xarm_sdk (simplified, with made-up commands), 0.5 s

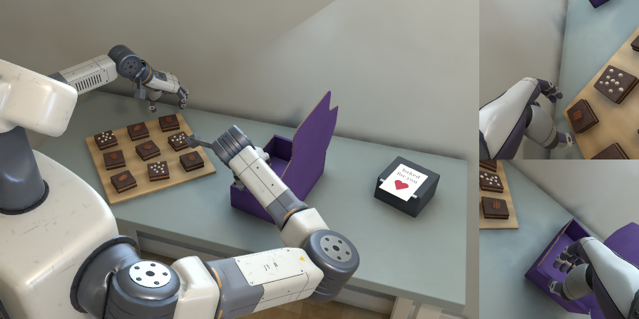R 571 2 921, 0 0 -100, 95 31 0, 21, tips 15 29 124, 21 65 125, 4 65 125, -12 66 122, -28 68 109. L 694 394 903, 14 22 -97, -84 55 0, 67, tips 15 -6 125, 24 -87 125, 7 -88 125, -10 -40 66, -22 -39 60. Camera -180 -611 1835, 58 48 -66, 64 -77 -1
right.set_servo_cartesian([570.9, 1.8, 921.0, 179.9, 0.2, 108.3])
right.set_gripper_position(186)
right.move_thumb(15.4, 29.1, 124.2)
right.move_index(20.9, 64.8, 125.5)
right.move_middle(4.1, 65.4, 125.4)
right.move_ring(-12.4, 66.1, 121.8)
right.move_little(-27.7, 68.0, 109.2)
left.set_servo_cartesian([693.6, 394.4, 902.6, 179.9, 14.9, -123.1])
left.set_gripper_position(593)
left.move_thumb(14.8, -5.7, 124.5)
left.move_index(24.0, -87.4, 125.1)
left.move_middle(6.6, -88.0, 125.1)
left.move_ring(-9.8, -40.1, 65.7)
left.move_little(-21.6, -38.8, 59.5)

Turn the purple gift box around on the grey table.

right.set_servo_cartesian([569.8, 1.2, 876.9, 179.8, 0.1, 103.5])
right.set_gripper_position(115)
right.move_thumb(15.3, 32.5, 124.3)
right.move_index(21.0, 60.3, 124.9)
right.move_middle(4.1, 59.4, 125.0)
right.move_ring(-12.4, 59.2, 121.8)
right.move_little(-27.7, 62.2, 109.2)
left.set_servo_cartesian([693.7, 394.3, 902.6, 179.9, 14.9, -123.1])
left.set_gripper_position(594)
left.move_index(24.0, -87.6, 125.1)
left.move_middle(6.6, -88.2, 125.1)
left.move_ring(-9.8, -40.0, 65.7)
left.move_little(-21.4, -38.8, 59.6)
